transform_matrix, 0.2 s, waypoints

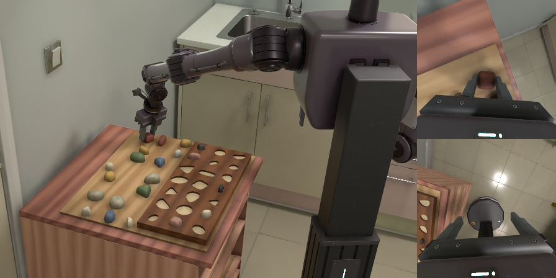R 373 -44 983, 0 0 -100, 0 -100 0, 110. L 550 540 831, 19 15 -97, 63 -78 0, 40. Base. Camera -1308 551 1915, 85 -11 -51, -10 -99 5
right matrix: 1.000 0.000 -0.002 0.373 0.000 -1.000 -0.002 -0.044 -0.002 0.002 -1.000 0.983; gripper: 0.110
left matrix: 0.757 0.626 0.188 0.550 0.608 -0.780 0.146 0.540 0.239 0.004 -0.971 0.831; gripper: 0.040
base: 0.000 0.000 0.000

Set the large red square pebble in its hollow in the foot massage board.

right matrix: 1.000 0.000 -0.003 0.373 0.000 -1.000 -0.002 -0.044 -0.003 0.002 -1.000 0.983
left matrix: 0.757 0.626 0.188 0.550 0.608 -0.780 0.147 0.540 0.239 0.003 -0.971 0.835; gripper: 0.035
